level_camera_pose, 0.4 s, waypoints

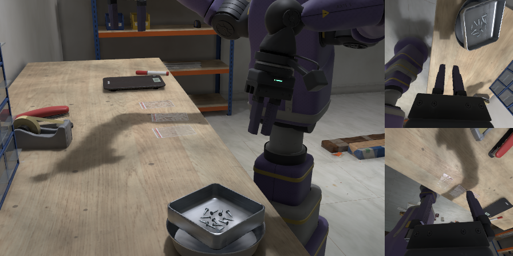R -143 102 933, 0 100 0, -84 0 54, 68. L 114 237 642, -18 97 -15, -92 -22 -32, 14. Camera 383, 0 35 94, 100 0 0
R464525483500600500416500554068 L528559411482597485408478468014

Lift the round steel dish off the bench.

L526571399479594475430467436010
